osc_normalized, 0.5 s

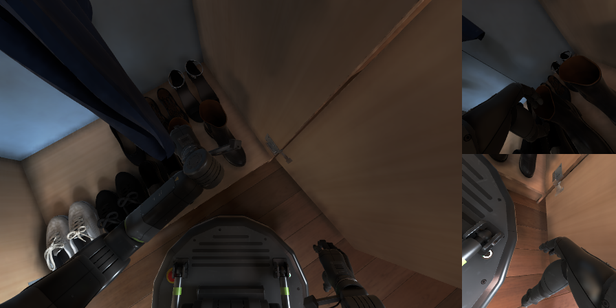R 113 -288 171, -34 -13 -93, 94 1 -34, 96, tips 15 -12 123, 21 104 125, 4 106 125, -13 106 122, -28 102 104. L 495 138 256, 8 21 -97, -85 -49 -18, 40, tips 16 -19 124, 24 -74 125, 6 -74 125, -10 -40 66, -21 -39 59. Base. Head 0 46. Camera 311 -1 872, 24 0 -97, 0 -100 0

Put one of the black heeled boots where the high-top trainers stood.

[0.000, 0.000, 0.000, 0.000, 0.000, 0.000, -1.00, 0.000, 0.000, 0.000, 0.000, 0.000, 0.000, 0.000, 0.000, 0.000, 0.000, 0.000, 0.000, 0.000, 0.000, 0.000, 0.003, 0.005, -0.099, 0.000, 0.000, 0.000, 0.08, 0.000, 0.000, 0.000, 0.000, 0.000, 0.000, 0.000, 0.000, 0.000, 0.000, 0.000, 0.000, 0.000, 0.000, 0.000, 0.000, 0.000, 0.000, 0.000, 0.000]
